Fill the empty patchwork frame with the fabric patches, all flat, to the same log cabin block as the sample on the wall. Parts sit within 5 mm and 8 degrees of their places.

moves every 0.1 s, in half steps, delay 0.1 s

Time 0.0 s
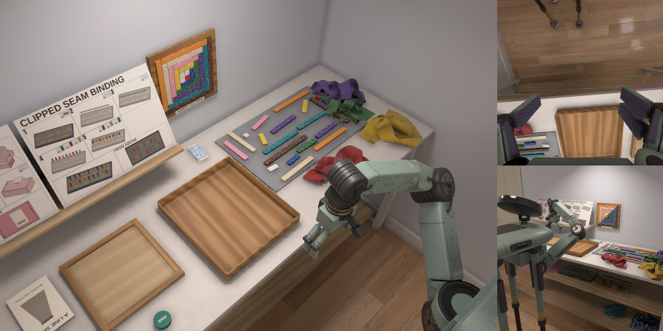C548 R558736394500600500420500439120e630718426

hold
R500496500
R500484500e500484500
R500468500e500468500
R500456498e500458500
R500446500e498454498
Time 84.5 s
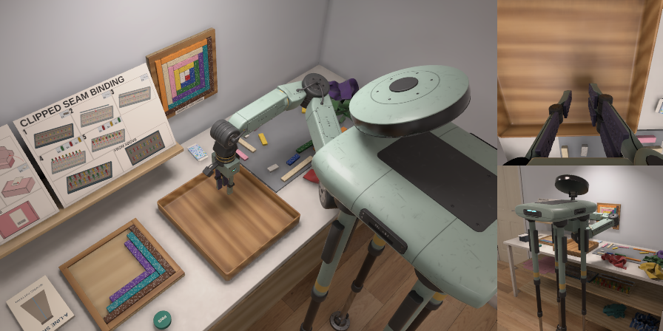C548 R489776474499600499434500576029e562717528

R580500578e618524504
R582500580
R580500578
R580500578
R580502578500502498500
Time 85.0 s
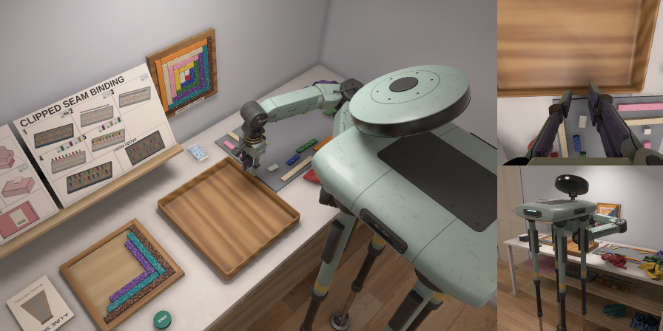C548 R511776495499600499435500576029e595724528

R582502578
R584500579
R582500576e589490447
R581500574e581480443
R584500577502502498500e570504449
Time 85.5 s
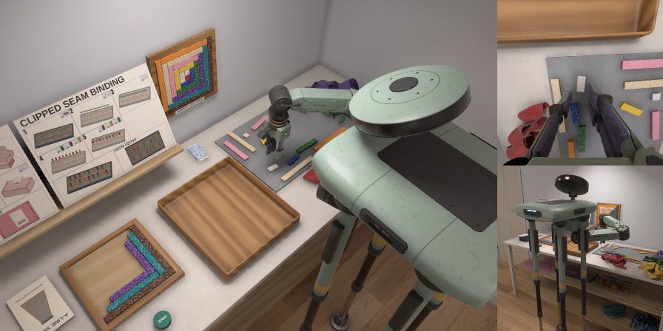C548 R532776516499600499436500577029e622729518

R582504576e560522455
R581510574e550498453
R578528569e544490454
R574544566e536506463
R555550550500502500500e525522477
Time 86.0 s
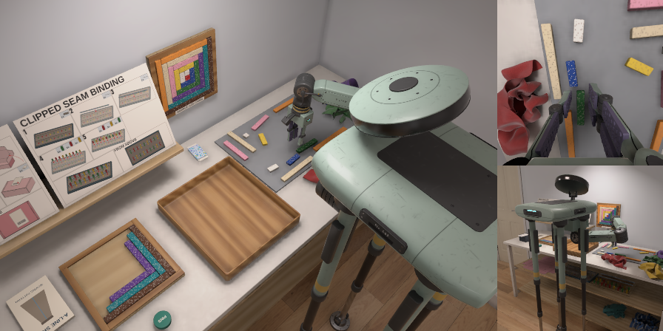C548 R555779536500600499436500577029e639729504

R539546537e517524485
R522528521e510516492
R510514510502500498500e505508497
Re502506500
hold
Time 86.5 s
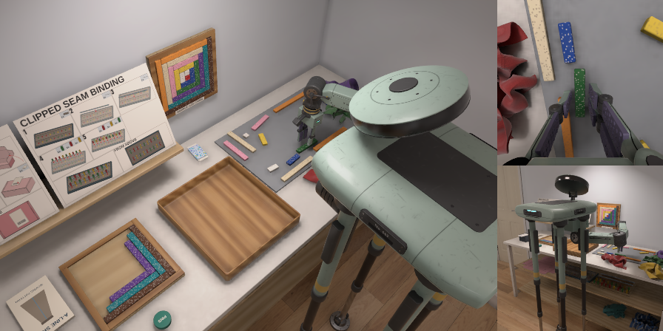C548 R564788545500600499437500578029e643734500

hold
hold
R500518498
R500536498500498500500
R500534498
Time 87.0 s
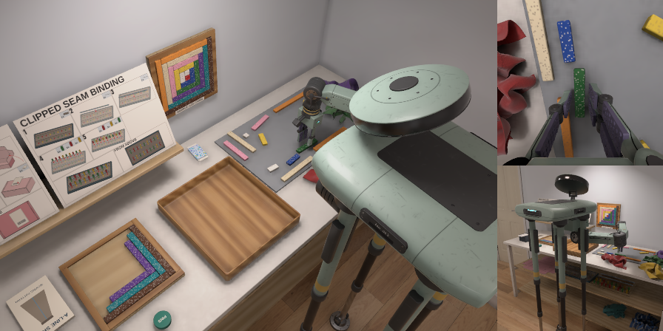C548 R564790544500600500437500578029e643735500

R500522500
R500512500
hold
R500500500
R500500500500500500482
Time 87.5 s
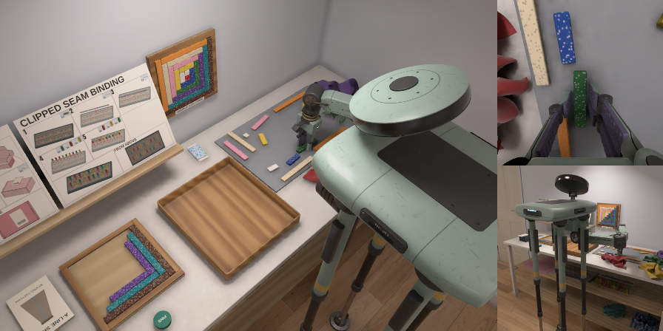C548 R564796544500600500436500577029e643738500

hold
hold
hold
hold
hold
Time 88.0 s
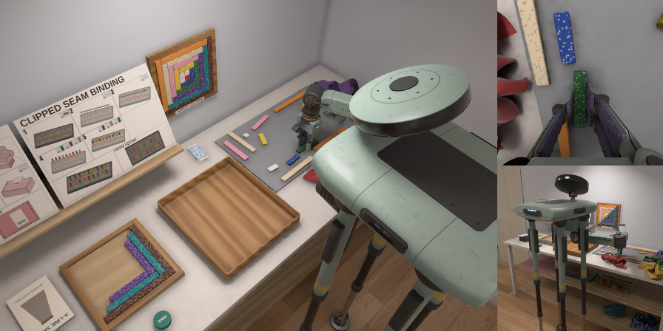C548 R564796544500600500436500577021e643738500

hold
hold
hold
hold
R500478500
R498456498
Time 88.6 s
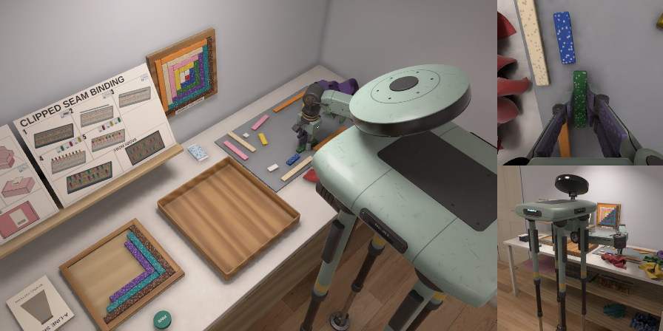C548 R564796544500600500436500577020e643738500

R486446487500506500500
R468444475500512500500
R451438461500516500500
R437436448500520500500
R429452438498524500500
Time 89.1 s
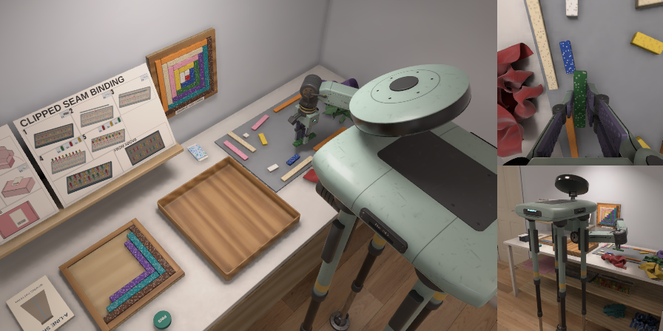C548 R558781539500600500443499582020e640729502

R420474431498524500500
R415488427498522500500
R411496427500522502500
R413500429500524502500
R413502427500524502500
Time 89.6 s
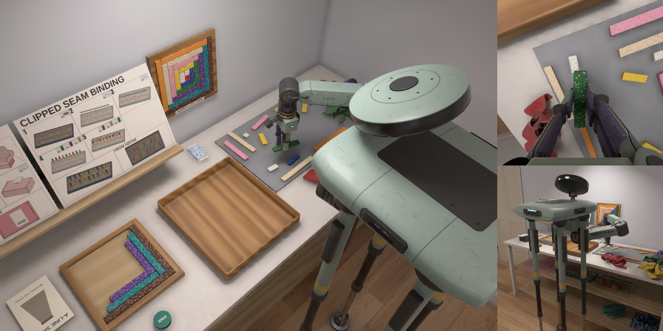C548 R537774521501600501461500592020e626718512

R413500427498522502500e411484543
R415500427498522502500e405502546
R413502427500524502500e398498540
R413500427500524502500e388506538
R415500427500522502500e384502527
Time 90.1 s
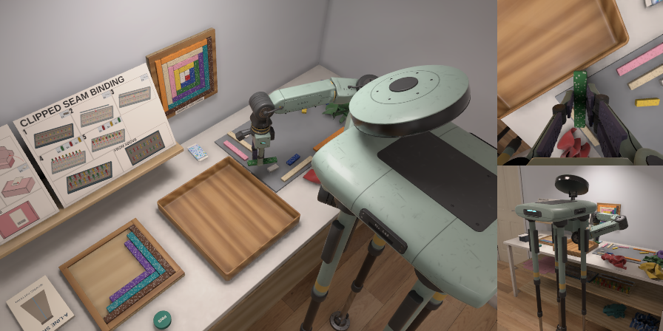C548 R513774501501600500483500598020e600713523

R413500427500522502500e378506520
R413500429500524502500e377510511
R411500427500524502500e376498499
R413500427500524502500e380488486
R415500427500522502500e381512484
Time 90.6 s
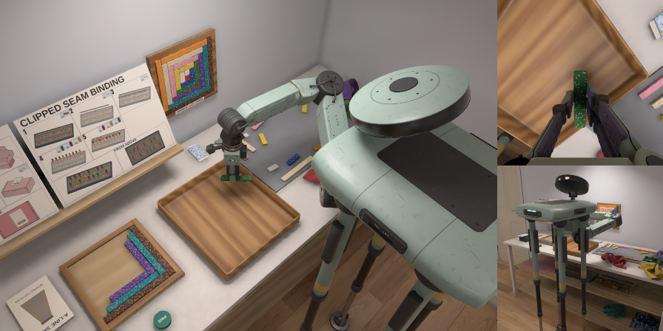C548 R490774481500600500504500600020e567713527

R413500427500522502500e382516476
R413502427500524500500e387500462
R413500427500524502500
R415500429500522502500
R414500431500522502500
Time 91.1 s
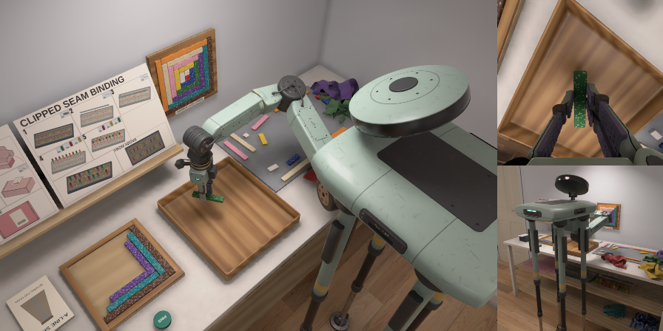C548 R466774461501600500526500597020e536714518

R411500427500524502500
R411500427500524502500
R413498427502524502500
R414500431502522502500
R413500429499522504500
